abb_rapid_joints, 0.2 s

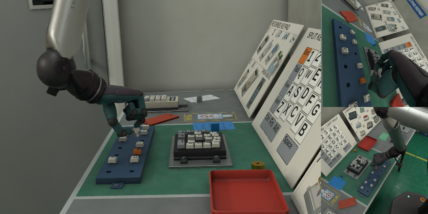R joints 10 81 -19 114 -38 -77 -12, 448 -90 65, 36 -9 -93, 79 56 25, 5, tips 18 32 107, 18 60 107, 6 45 62, -10 42 56, -22 41 51. Torso joints 882. Base. Camera 315 -970 341, 21 95 -24, 97 -23 -5
MoveAbsJ [10.3,80.7,-19.1,114.3,-38.2,-76.6,-12.0], vmax, fine, tool0;
g_MoveTo 5.0;
Set_thumb [17.7,32.3,106.6];
Set_index [18.4,59.9,107.5];
Set_middle [6.2,44.6,62.5];
Set_ring [-9.8,41.9,56.4];
Set_little [-21.9,41.4,51.2];
Set_torso [881.6];
Set_base [0.0,0.0,0.0];

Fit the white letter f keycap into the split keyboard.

MoveAbsJ [15.5,85.0,-9.4,113.9,-22.0,-85.2,-14.0], vmax, fine, tool0;
g_MoveTo 0.0;
Set_thumb [17.8,37.0,104.2];
Set_index [19.2,55.1,105.3];
Set_middle [6.2,44.6,62.3];
Set_ring [-10.3,42.4,55.9];
Set_little [-21.2,40.6,51.8];
Set_base [-0.3,-0.1,0.0];
